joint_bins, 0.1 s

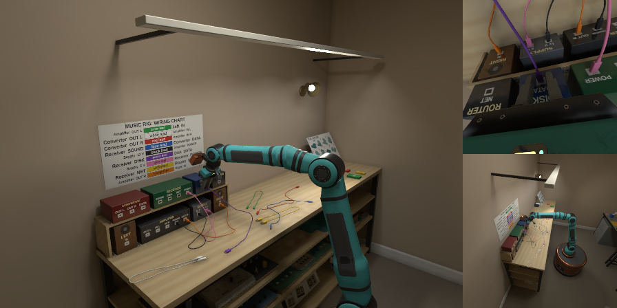R joints 0 11 84 -5 59 11, 868 -19 193, 44 -7 -90, 16 99 0, 25. Camera -100 1122 733, 55 -80 -24, -82 -57 -1

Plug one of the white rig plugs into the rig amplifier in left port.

128 126 126 130 133 126 62
